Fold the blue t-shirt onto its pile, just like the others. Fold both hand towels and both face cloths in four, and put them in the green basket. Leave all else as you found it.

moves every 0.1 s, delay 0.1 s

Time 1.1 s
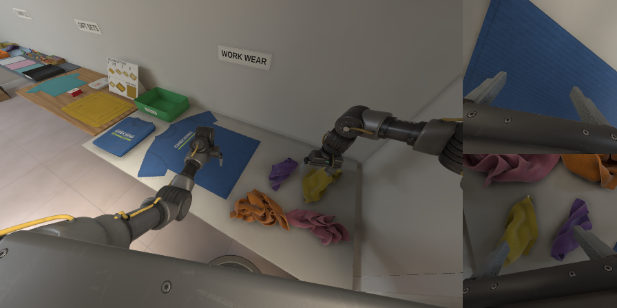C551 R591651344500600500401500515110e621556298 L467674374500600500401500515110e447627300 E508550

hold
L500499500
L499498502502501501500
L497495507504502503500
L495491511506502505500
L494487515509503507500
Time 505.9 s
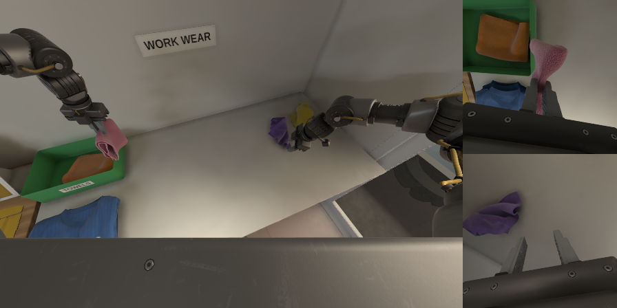C556 R568653364483594529480526405047e621557308 L362616353481598501597519515010e362528297 E500556

L456498496501500504500
L455498495501500504500
L455498494501499504500
L455498495501499504500
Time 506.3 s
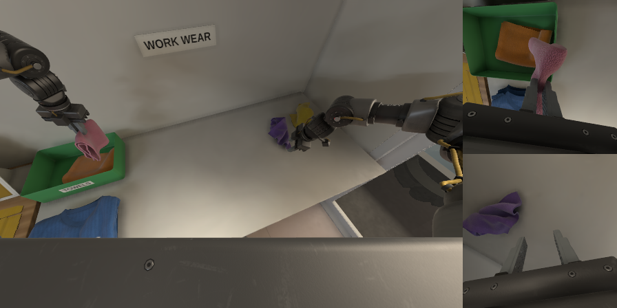C556 R568653364483594529480526405047e621558308 L343615351476597502596523516010e358529292 E500556

L456498494500499504500
L457498493500499505500
L458499493501499505500
L459499493501499504500
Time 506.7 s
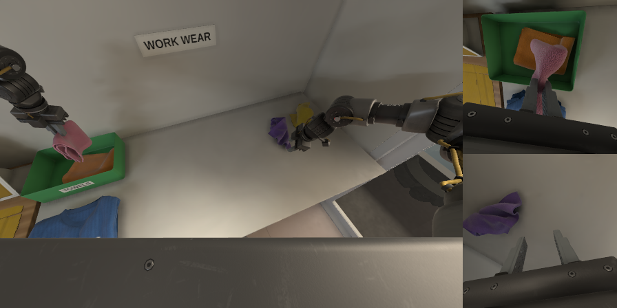C556 R568653364483594529480526405047e621557308 L325615348471596502594529517010e356531290 E500556

L460499493501500504500e495509497
L463499493500500504500e496512497
L464500492500499505500e497511499
L465500492500499505500e498510499
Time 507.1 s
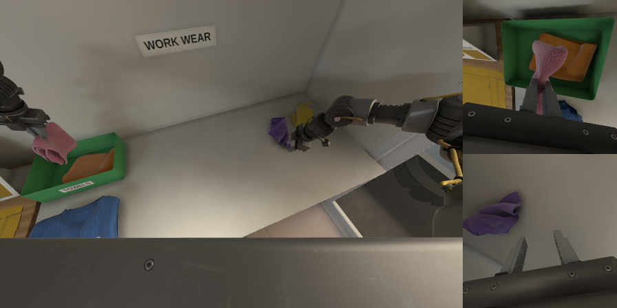C556 R568653364483594529480526405047e621558308 L309615345466594502593533518010e354535289 E500556

L467500493500500505500e498512499
L468501493500500505500e500511502
L469501493500500505500e501510503
L470501493500500505500e502512505
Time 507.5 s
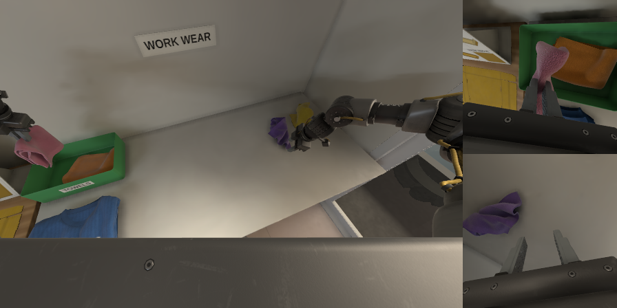C556 R568653364483594529480526405047e621558308 L295615342460592502590539518010e354540290 E500556

L470502493500500505500e502514505
L471503493500500505500e505516509
L472503493500500505500
L474503493500500505500
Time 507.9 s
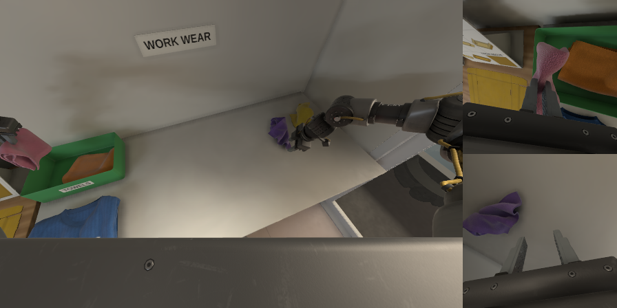C556 R568653364483594529480526405047e621557308 L283617339454589502587545518010e356547294 E500556

L479502494500500504500
L485501496500500503500
L492500499
hold
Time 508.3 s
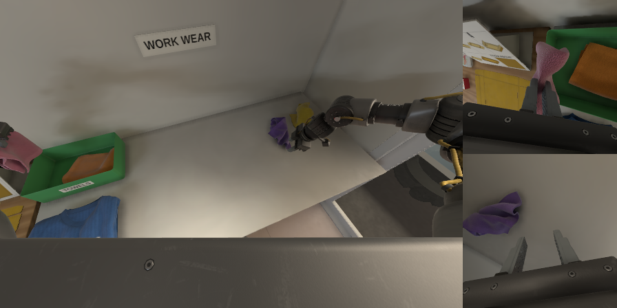C556 R568653364483594529480526405047e621557308 L276617337451587502586548518010e360553298 E500556

L500499500
hold
hold
hold
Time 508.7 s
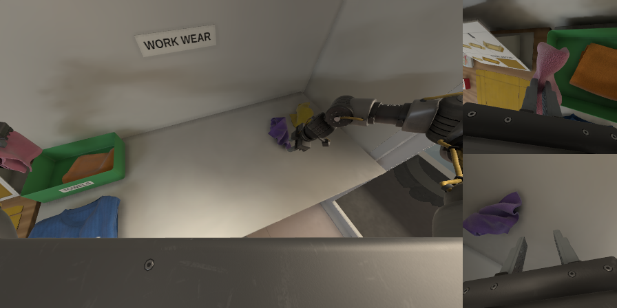C556 R568653364483594529480526405047e621557308 L276617337451587502586548518010e360553298 E500556

hold
hold
L500500499500500501500
hold
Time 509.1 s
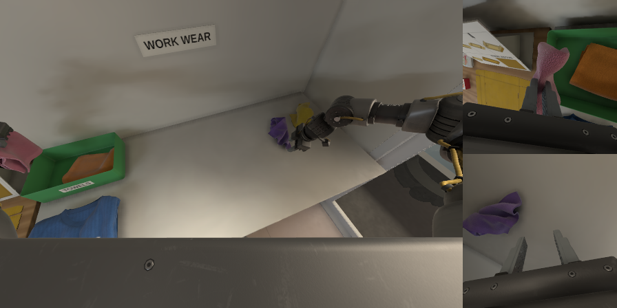C556 R568653364483594529480526405047e621557308 L276617337450587502585549518010e360553298 E500556

L500499500
hold
hold
hold
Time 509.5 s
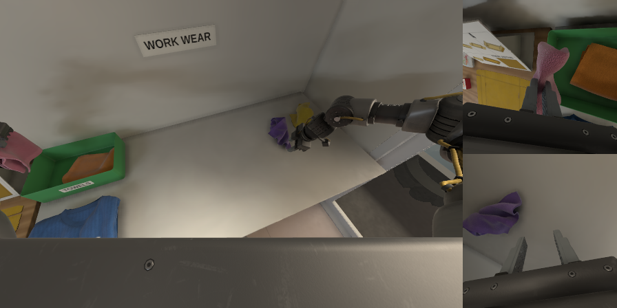C556 R568653364483594529480526405047e621557308 L276617337450587502585549518010e359552298 E500556

hold
hold
hold
hold
hold
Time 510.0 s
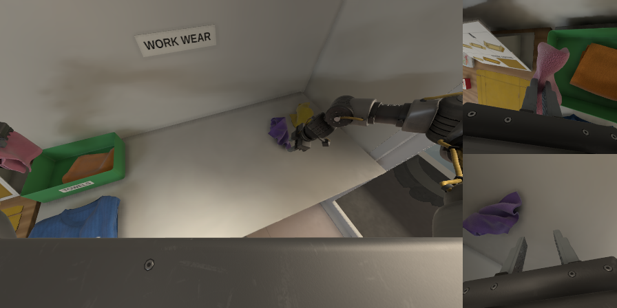C556 R568653364483594529480526405047e621557308 L276617337450587502585549518010e359552298 E500556

hold
hold
hold
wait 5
L504503502
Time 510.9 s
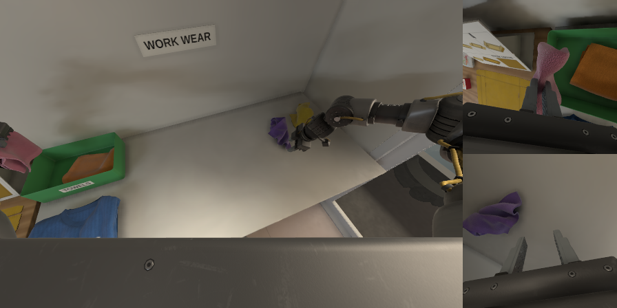C556 R568653364483594529480526405047e621557308 L276617337450587502585549518010e359552298 E500556

L508505504
L509505505e497498497
L509505505e498501498
L510506505e497502496
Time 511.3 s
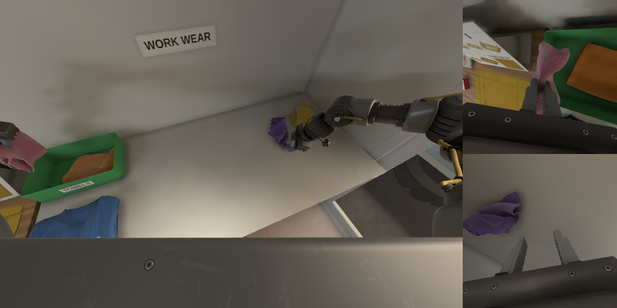C556 R568653364483594529480526405047e621558308 L280620339450587502585549518010e358552296 E500556

L509505504e494501493
L506502502
hold
hold
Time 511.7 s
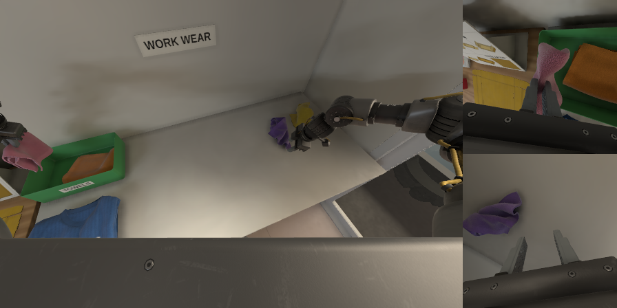C556 R568653364483594529480526405047e621558308 L282621341450587502585549518010e356551294 E500556

L500500500
hold
R500501500 L500501500
R500506500e499505501 L500506500e501507502
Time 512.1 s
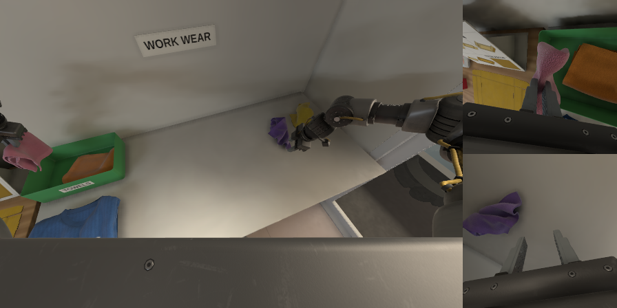C556 R568654364483594529480526405047e621558308 L282621340450587502585549518010e356552294 E500556

R500514500e499512501 L500514500e501515501
R500523500e499520501 L500523500e501521502
R500522500e500520500 L499521500e501520501
R500517500e500517500 L500517501e500517501
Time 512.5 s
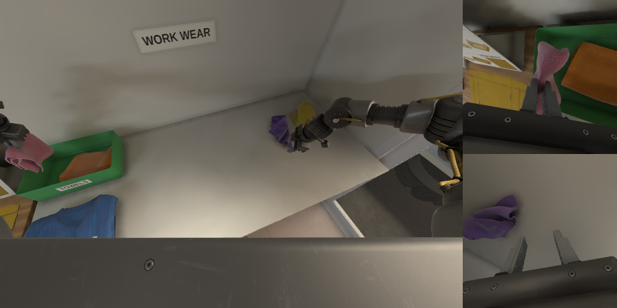C556 R568656364483594529480525405047e621559308 L282623340450587502585549518010e357553295 E500556

R501516500e500517500 L500516499e499517499
R501516499e500517500 L501516499e499518500
R500516500e500517501 L500516499e500517501
R500518500e500518500 L500518500e500518501
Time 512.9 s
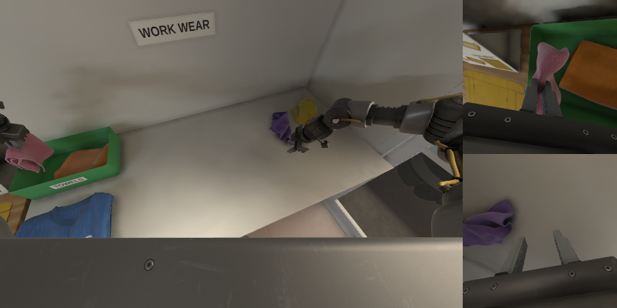C556 R568655364483594529480526405047e621559309 L282623340450587502585549518010e357553295 E500556

R500517500e500518501 L500517501e500517501
R500512500e501514500 L500511500e499514499
R500504500
hold
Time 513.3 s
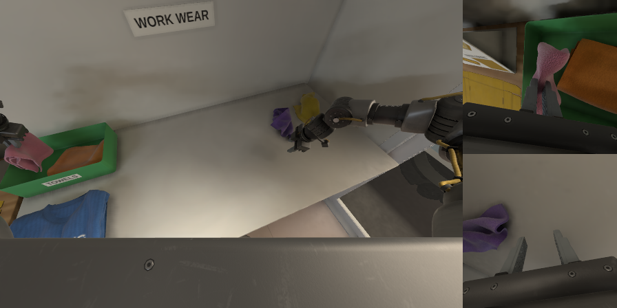C556 R568654364483594529480526405047e621557308 L282621340450587502585549518010e357552294 E500556

hold
hold
hold
hold
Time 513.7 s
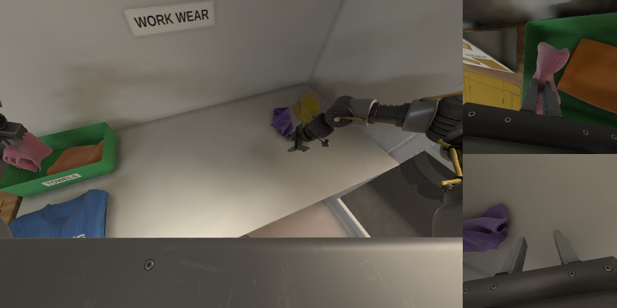C556 R568654364483594529480526405047e621557308 L282621340450587502585549518010e356552294 E500556

hold
L500503500
L500507500500500501500
L500511501
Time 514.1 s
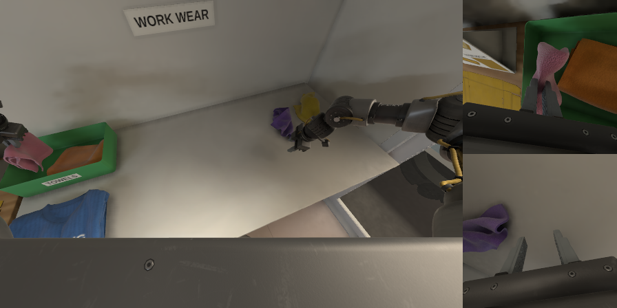C556 R568654364483594529480526405047e621557308 L282623341450586502585549518010e356553294 E500556

L499514501500500502500
L500515501500500502500
L500515501501500502500
L502514501500500502500
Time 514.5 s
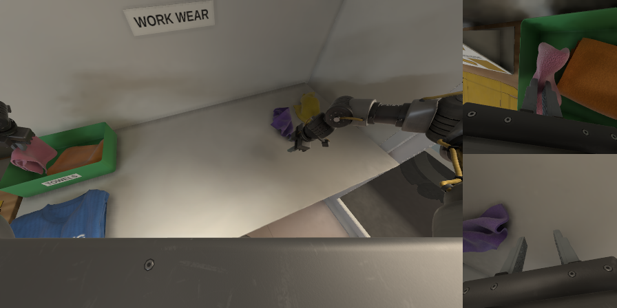C556 R568654364483594529480526405047e621557308 L282629341448585502584551519010e356557293 E500556

L504514501500500503500
L508514503500500503500
L511514503500500503500
L512513503500500503500
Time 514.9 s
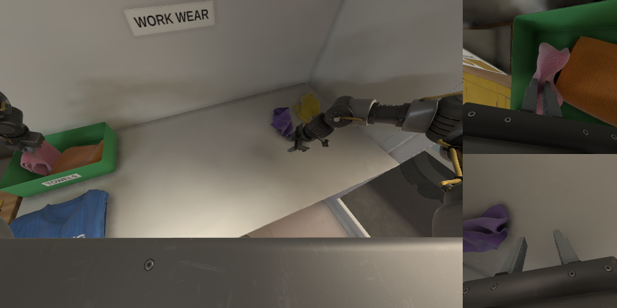C556 R568654364483594529480526405047e621557308 L285635342444583502582554519010e355559291 E500556

L512512503499500503500
L512512504499500503500
L513512504499500503500
L513511504499500503500
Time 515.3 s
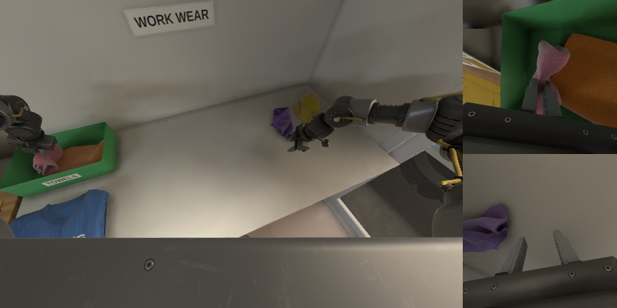C556 R568654364483594529480526405047e621557308 L290640343441581501579558518010e355562291 E500556

L513511503499500503500
L513510503499500503495
L513510503500500503500
L513509503500499503500
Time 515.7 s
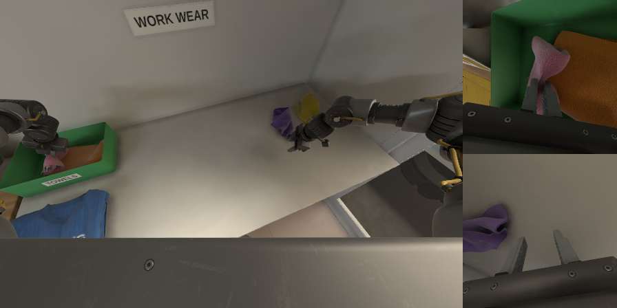C556 R568654364483594529480526405047e621557308 L296644345437578500577562518009e356564292 E500556

L512510503499499503500
L512510503499500503500
L511509503499500503500
L511508502499500503500
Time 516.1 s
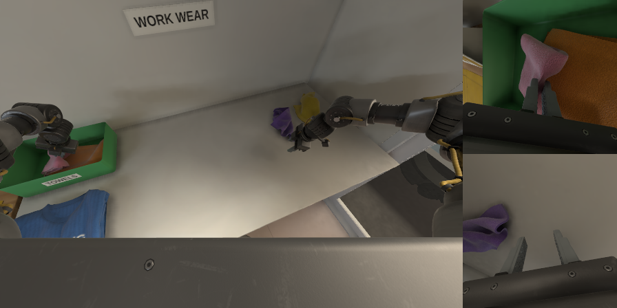C556 R568654364483594529480526405047e621557308 L300649346434575499574565517009e358567294 E500556

L511508502499500503500
L511508503499500503500
L510507503499499502500
L508506502499499502500
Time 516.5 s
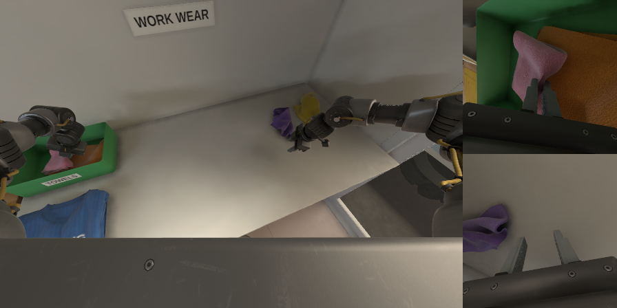C556 R568654364483594529480526405047e621557308 L305652347432573498572568517008e361570297 E500556

L506504502
hold
L501500500
hold
hold
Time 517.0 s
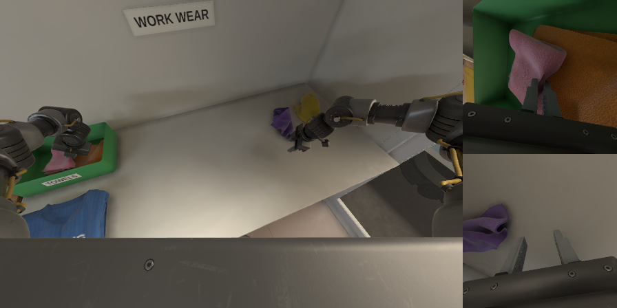C556 R568654364483594529480526405047e621557308 L306653348431572497571568517008e363571298 E500556

hold
L501504500
L502507501
L503506501
L502503500500500500511
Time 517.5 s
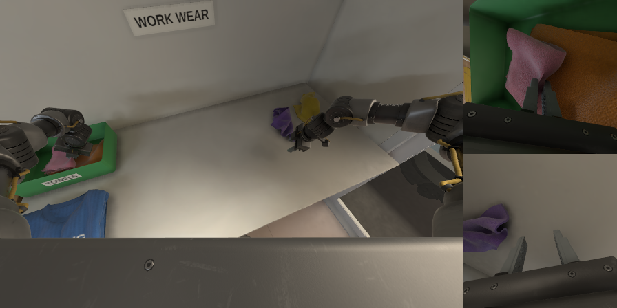C556 R568654364483594529480526405047e621557308 L307655348431572497571568517008e364572299 E500556

L501500500
hold
hold
L500500500500500501507
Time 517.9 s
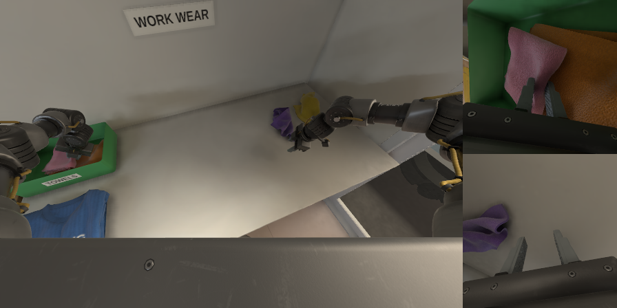C556 R568654364483594529480526405047e621557308 L307655348431572497571568517020e364572299 E500556

L502499500
L504499500500500500505
L507497501
L510496501
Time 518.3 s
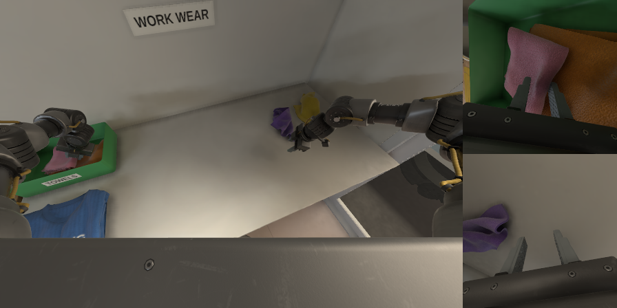C556 R568654364483594529480526405047e621557308 L309655348431572497571569517032e364572299 E500556

L511494501500500499500
L510492501500500498504
L509488501500500497500
L508486501500500496503e495486499
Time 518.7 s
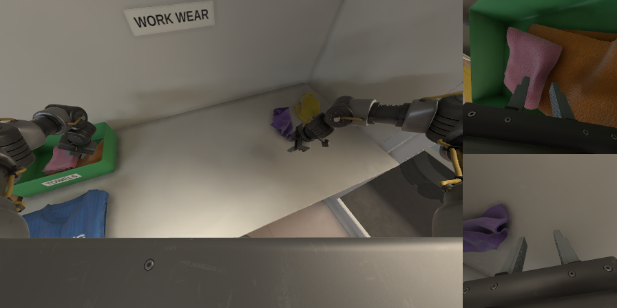C556 R568654364483594529480526405047e621557308 L313651349432574497572567517036e362569298 E500556

L504483501501500494500
L500481501502499492500
L496478502502499490500
L495476503503499489505
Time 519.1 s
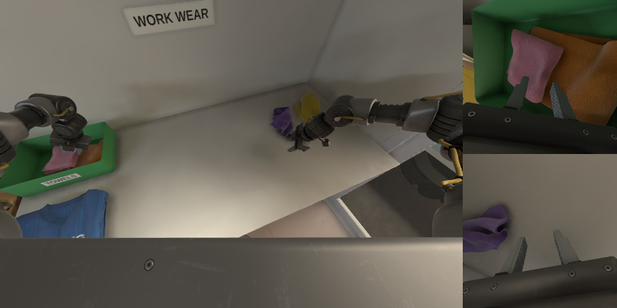C556 R568653364483594529480526405047e621557308 L314643350441581499579558519039e359562296 E500556

L494475502503499489500
L494474500503499489500
L493475499503499491500
L492475498504499492504
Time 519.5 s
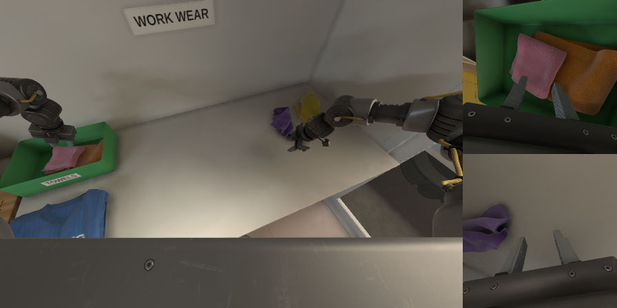C556 R568653364483594529480526405047e621557308 L311632350454589502587545522044e355555292 E500556

L490476496504499493500
L489476495504499493500
L488475493504499493500
L488477493504499493500
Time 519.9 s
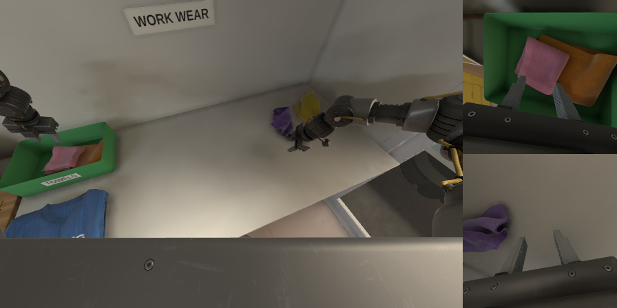C556 R568653364483594529480526405047e621557308 L307622348463593507591534526048e352549288 E500556

L491485495503499496500
L497495499501499498503
hold
hold
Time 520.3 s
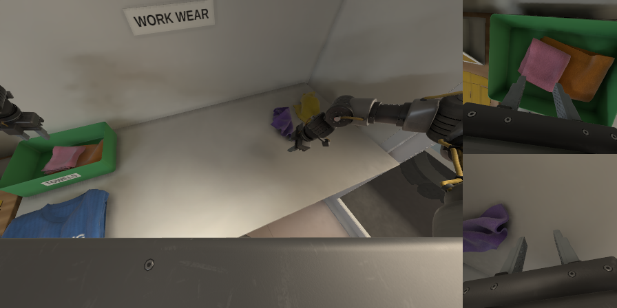C556 R568653364483594529480526405047e621557308 L304618347468594509592529528048e351547287 E500556

hold
hold
hold
R502500501500498499500 L511498501501498498500
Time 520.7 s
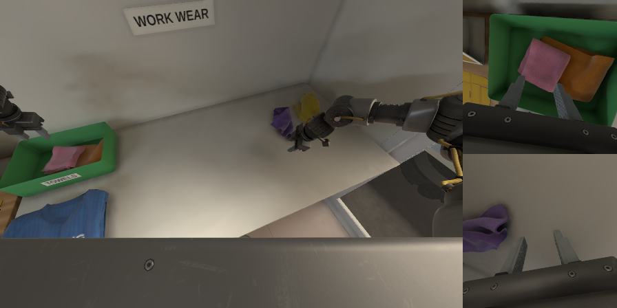C556 R568653364483594529480526405047e621557308 L304618347467594509592529528051e351547287 E500556

R504500503500497498500 L523497503502496496500
R506500504500495497500 L537495505504493493500e496493493
R508500505499493496500 L547495506505491490500e496488492
R508499506499493496500 L551494506505491489500e496486491
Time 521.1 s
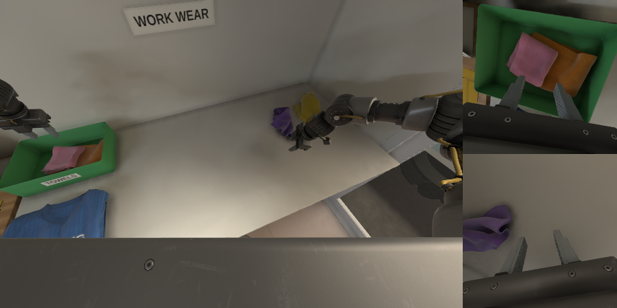C556 R571653366484595528488526404047e620556309 L318617349475596511591519537051e350545284 E500556

R508500505499493496497 L550495506505491489500e497488493
R508500505500493495497 L550496506505490488500e497488492
R507500505500492495500 L550497505505490488500e498488494
R507499506499492496500 L548498504505490488500e497490492
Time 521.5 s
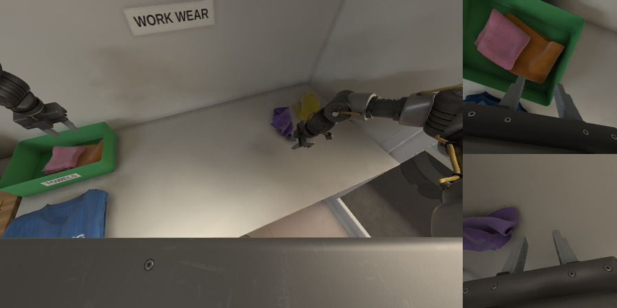C556 R574653368488596525500526403044e618555311 L339615351489598516586502550051e348540281 E500556

R507500506499493496500 L547498504505491488500e497494493
R507499506500493496500 L546499504505491488500e496499492
R507500505500493495500 L544499504505490488500
R507500504499493496500 L544500503503490487500
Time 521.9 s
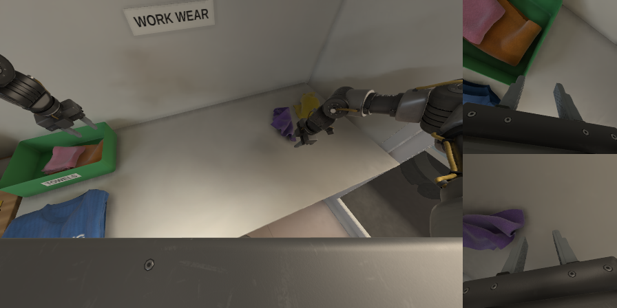C556 R577653370491597523512524404044e615553313 L358615353502597522577484561051e347539278 E500556

R506500505498494498500 L544500503500490486500
R507500505498495499500 L544501503498490486500
R507500505498495499497 L545502504497490486500
R507500505498495498497 L545503503497490486500
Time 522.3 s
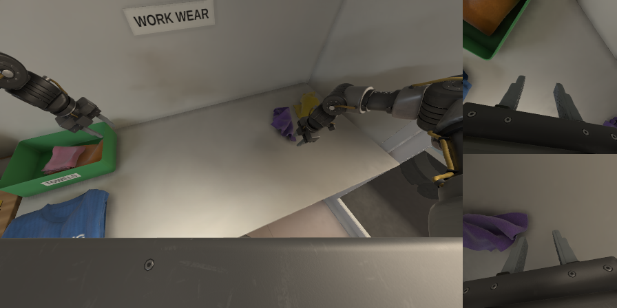C556 R580653372492598520520521404044e614553314 L377615354518596522563472572051e348541281 E500556

R506501505498495498500 L544504502498490485500
R506501505498495498500 L543505502498490485500
R507500505498495498500 L542505501498490486500e501507503
R507500505498495498500 L542505501498490486500e502507503
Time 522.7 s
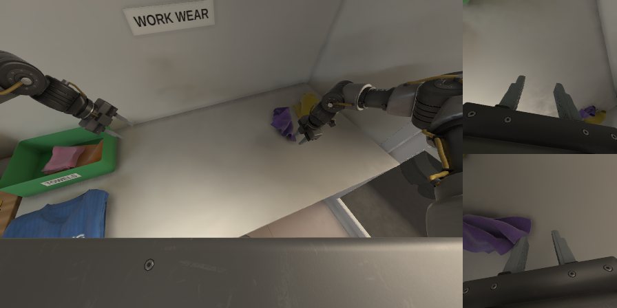C556 R582654375493598516528518406041e611552316 L396617355534591523544463582051e349545283 E500556

R506501504498495499500 L539505500498490486500
R506502504498495499500 L536506499498490485500
R505501504498494498497 L534506498498490485500
R503501504498494498500 L530506497498490485500
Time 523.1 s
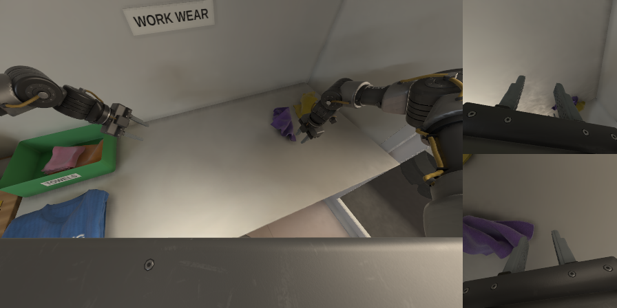C556 R585654376494599513536514408041e607553318 L411620355548584526524459588051e348550283 E500556

R503501504498495498500 L527506496498490486500
R503501503498496499500 L523506494497490486500
R502501503498496499500 L521506493496491486500
R502502503499496499500 L518505492495492485500
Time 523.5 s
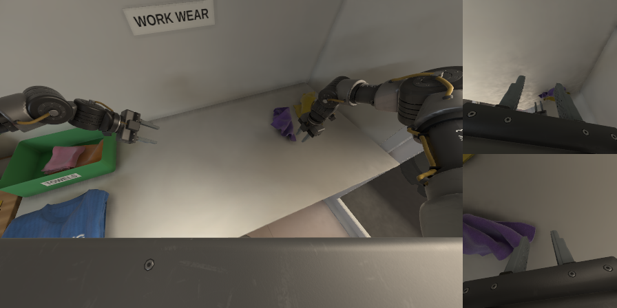C556 R586655378495599509542511410038e604553320 L421622353560574530503461592051e347556280 E500556

R501503503 L517505492494493485500
R501503503500498499500 L516506491493493486500
R501504502499497499497e495508502 L516507491493493485500
R501504502499497500500 L515507490493494485500
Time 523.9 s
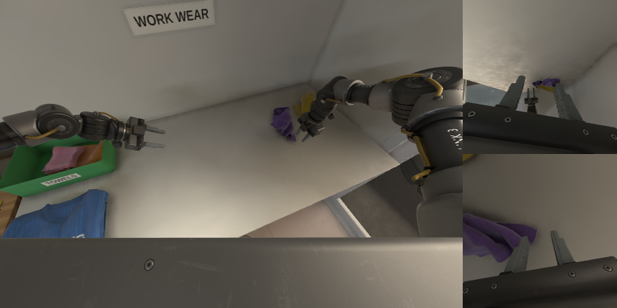C556 R586656379496600508546509412038e601555321 L429625349572563530485471595051e346561277 E500556

R500505502499498500500 L514507490493494485500e498509493
R500504503500498500500 L514507489493494485500e499510494
R500505503500498499500 L512507489493493485500
R500505502500497499500 L510508488493493485500
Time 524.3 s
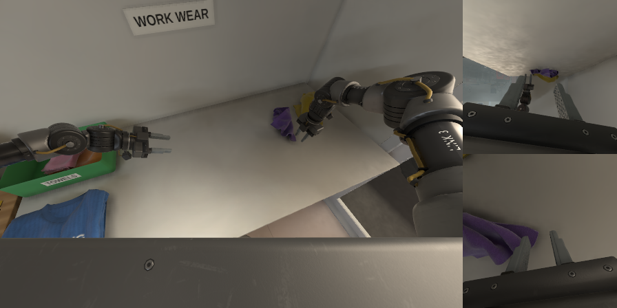C556 R586658380496600507549508413035e599557322 L434628345581550531472486595051e346566274 E500556

R500505502 L508507489493494486500
R500504502499498500500e494507501 L506506490495495489500
R500504501e495508502 L504504492496496492500
Re499506499 L502502496498498495500
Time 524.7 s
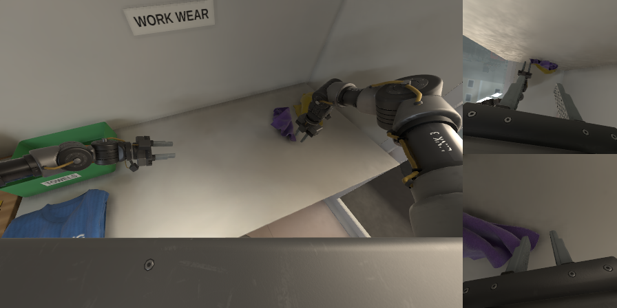C556 R586660381496600506552507415035e597560322 L437631341586539534463499593051e345571271 E500556

hold
hold
hold
R499504501
R499509502
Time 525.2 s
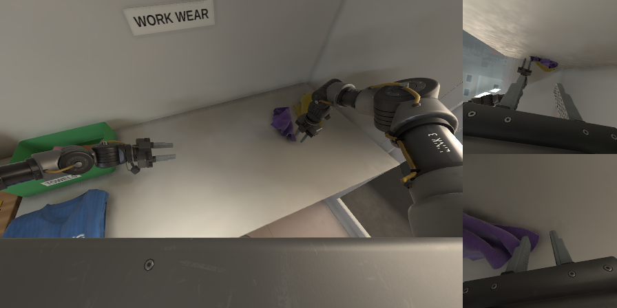C556 R586660381496600506552507415035e597561322 L437631340586537535463500593051e345571271 E500556

R498511502
R499511503
R499511503
R499510502
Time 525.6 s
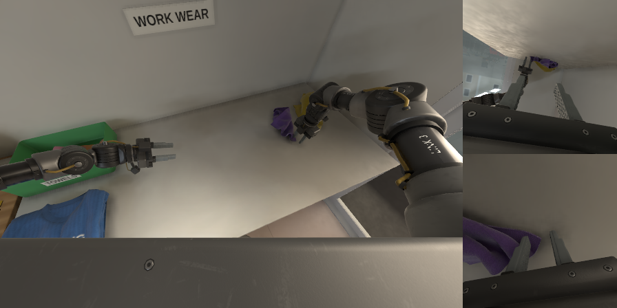C556 R586665382496600506552507415035e593565323 L437631340586537534463500593051e345571271 E500556

R499507501
hold
hold
hold
